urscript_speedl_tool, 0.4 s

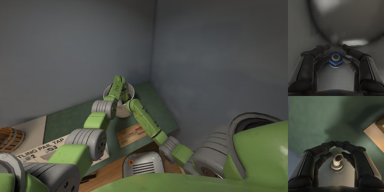R -34 747 373, 11 94 33, -38 35 -86, 0, tips 18 -9 142, 18 4 140, -18 21 146, -18 -19 146. L -126 750 414, 24 89 -40, 37 29 88, 27, tips 18 21 147, 18 -21 146, -18 -23 147, -18 23 147. Base. Camera 816, 0 82 58, 100 0 0

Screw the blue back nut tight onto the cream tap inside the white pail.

speedl(in_tool([-0.004, -0.008, 0.001, -1.66, -0.01, 0.05]), a=5) # right
rq_move(255) # right
set_thumb([0.000, -0.007, 0.005]) # right
set_index([0.000, 0.012, 0.010]) # right
set_middle([0.000, 0.009, 0.007]) # right
set_ring([0.000, -0.011, 0.005]) # right
speedl(in_tool([-0.002, 0.000, 0.002, 0.00, 0.00, 0.00]), a=5) # left
rq_move(201) # left
set_thumb([0.000, 0.000, 0.000]) # left
set_index([0.000, 0.000, 0.000]) # left
set_middle([0.000, 0.000, 0.000]) # left
set_ring([0.000, 0.000, 0.000]) # left
set_base([0.000, 0.000, 0.000])
